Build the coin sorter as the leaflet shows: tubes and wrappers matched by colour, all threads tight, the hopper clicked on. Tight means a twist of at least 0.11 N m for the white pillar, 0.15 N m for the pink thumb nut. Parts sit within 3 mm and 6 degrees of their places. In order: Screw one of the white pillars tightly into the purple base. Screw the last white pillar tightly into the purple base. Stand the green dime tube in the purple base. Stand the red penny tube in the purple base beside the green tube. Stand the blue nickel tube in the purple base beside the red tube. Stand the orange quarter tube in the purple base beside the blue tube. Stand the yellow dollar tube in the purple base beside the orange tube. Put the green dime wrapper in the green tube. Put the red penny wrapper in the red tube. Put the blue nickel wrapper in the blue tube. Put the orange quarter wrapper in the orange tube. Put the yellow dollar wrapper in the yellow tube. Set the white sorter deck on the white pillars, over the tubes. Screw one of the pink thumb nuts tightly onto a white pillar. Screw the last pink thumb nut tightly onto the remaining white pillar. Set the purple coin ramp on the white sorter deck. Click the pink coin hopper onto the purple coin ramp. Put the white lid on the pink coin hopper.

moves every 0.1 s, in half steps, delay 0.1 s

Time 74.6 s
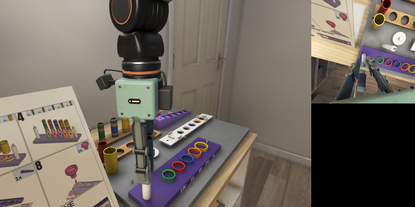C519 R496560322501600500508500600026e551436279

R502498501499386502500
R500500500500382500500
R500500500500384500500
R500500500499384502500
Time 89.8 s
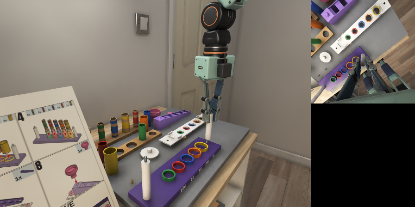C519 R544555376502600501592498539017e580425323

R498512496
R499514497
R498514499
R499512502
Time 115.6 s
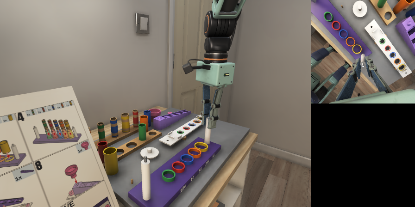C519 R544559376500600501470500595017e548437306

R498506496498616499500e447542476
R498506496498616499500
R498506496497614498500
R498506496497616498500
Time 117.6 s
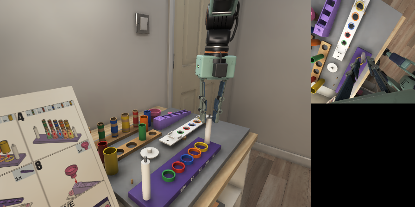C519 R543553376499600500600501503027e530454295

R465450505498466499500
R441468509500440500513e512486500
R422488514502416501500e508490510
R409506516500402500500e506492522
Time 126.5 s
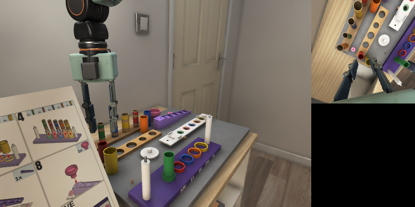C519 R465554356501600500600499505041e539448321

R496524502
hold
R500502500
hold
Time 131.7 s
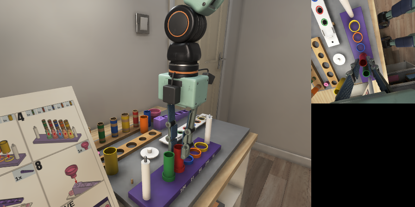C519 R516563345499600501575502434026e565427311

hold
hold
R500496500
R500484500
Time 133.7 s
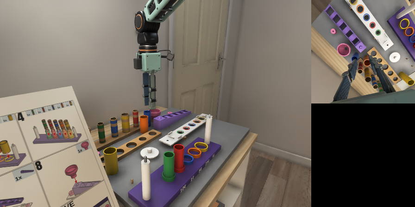C519 R495555411501600499537499407043e543457344

R490514524502508501500
R497508510
hold
R500500500
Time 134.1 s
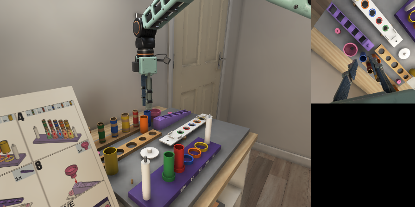C519 R492558418501600499531499405043e541464349

hold
hold
hold
hold
R498510499e494504494
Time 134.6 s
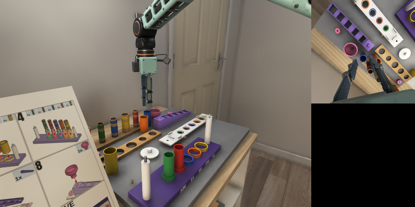C519 R492558418500600500532500405043e541464349

R498522499502498501500e491506495
R498536499
R500542500
R500534500
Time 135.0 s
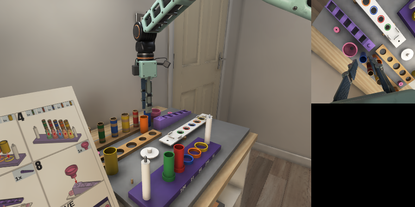C519 R492562418500600501532501405043e540465349

R500520500500500500483
R502508501
hold
R500500500
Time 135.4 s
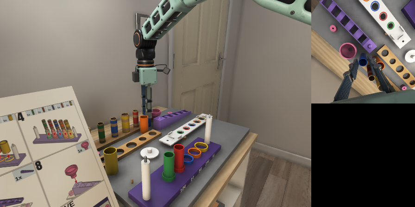C519 R492568418500600501533500405032e539467349

hold
hold
R500482500500500500497
R501460498
R507428488
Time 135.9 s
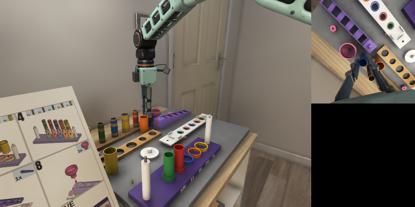C519 R492567418500600500533500405028e540467349

R515408471500496500500
R528410442500488500500
R539426414500482500500
R548454396500478500500e548408419
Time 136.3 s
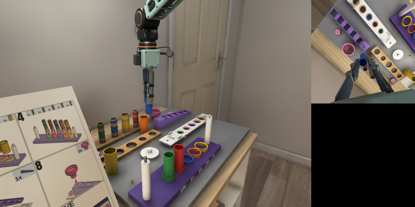C519 R495550411500600501536501407028e545454342

R553480387498474499500e550420420
R552502385498474499500
R554514386499474497500
R554526386499474497500
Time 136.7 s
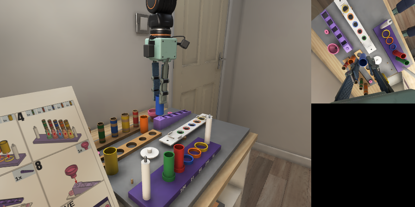C519 R506544388498600501552502415028e557435325

R552534389498474499500
R552544393498474499500
R547548402498476499500
R533546429498482499500
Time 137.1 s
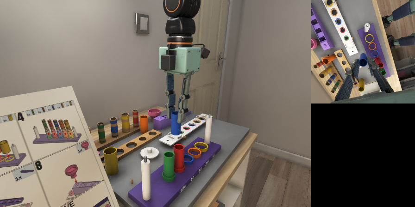C519 R518551363498600501568502426028e569426314

R520542454497488498500
R511530478498494499500
R502522492
hold
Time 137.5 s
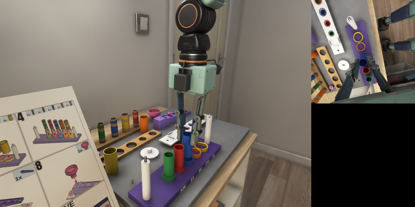C519 R523559352499600501575501434028e570425313

R500504500
hold
hold
hold
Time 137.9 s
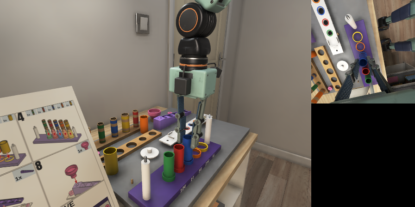C519 R523561352499600500575501434028e569426313

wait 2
R499506502
R500510504
R501514503
R500514500
hold
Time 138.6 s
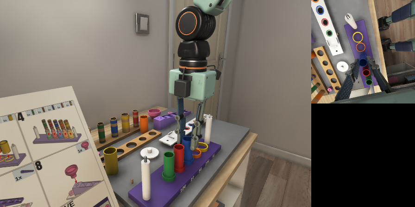C519 R523563352499600500575501434028e568427314

R500504500
hold
hold
R500502500500500500509
hold
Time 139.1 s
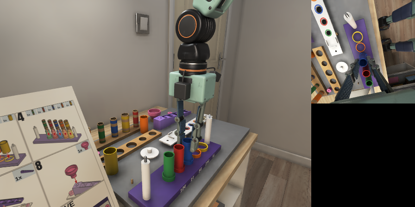C519 R523564352499600500575501434028e567427314

hold
hold
R500492500
R500478500
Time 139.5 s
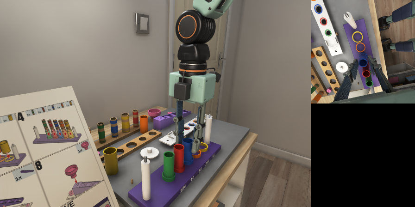C519 R523564352499600500575501434038e567427314

R496462507
R491448515501502498500
R479448536499510497500
R459460562498522499500
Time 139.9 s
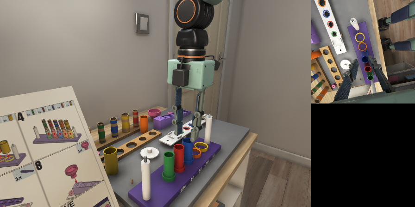C519 R521555355499600501574501433037e571425313

R444480586500532500508e444528527
R439498594500536500500
R436508597500538500500
R436514599500538500500
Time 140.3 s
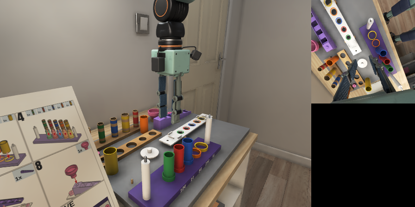C519 R509551373500600500556500417045e561430318

R438520596500536500500
R439524594502538501500
R444524586502536501500
R454520570502530501500
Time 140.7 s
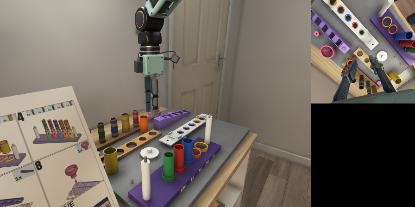C519 R496556394501600499530499405045e546445331

R468516551502522501500
R480510530502514501500
R490504517502508501500
hold
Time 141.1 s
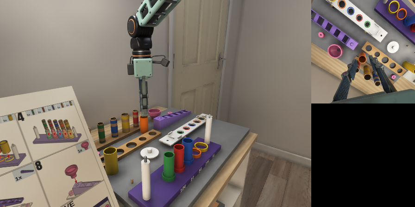C519 R490559403502600499516499401045e540456339

hold
hold
hold
hold
hold
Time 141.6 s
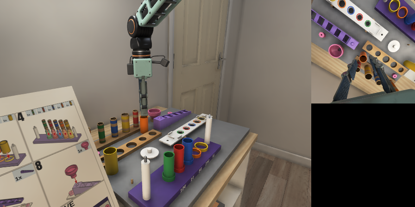C519 R490559404501600500515500401045e539457339

hold
R498510499501502503500
R499522497502502504500
R501534498e490510497
R500538500
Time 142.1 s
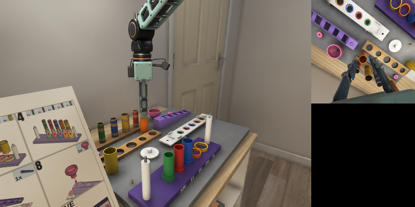C519 R490562403499600501514501401045e539456339

R500532500
R499520502500500500484
hold
R500504500
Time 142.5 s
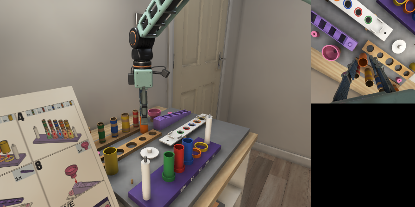C519 R490568404500600501515501401044e538459339

hold
hold
hold
R500486500500500500497
R502474497
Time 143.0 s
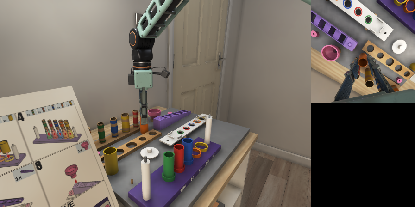C519 R490568404500600501515501401031e538460339

R513468487500496500500
R526472471500490500500
R548474447500478500500
R567474426500468500500
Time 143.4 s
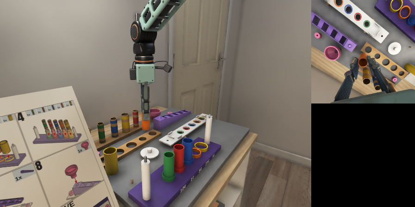C519 R492562401499600501518501402031e541454336

R579476414500462500500
R582480414498460499500
R581486411499458497500e566438448
R581490411499458497500e566446448
